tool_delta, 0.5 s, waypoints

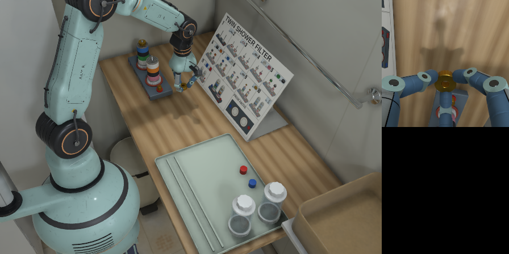R -21 955 1051, 1 100 0, -99 1 -13, 24, tips 0 -20 146, 17 10 146, -17 11 146. Base. Camera 1950, 1 75 66, 100 -1 0

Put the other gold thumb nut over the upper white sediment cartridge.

R332601435499499450485t500516492i481488489m520488488 B500500500
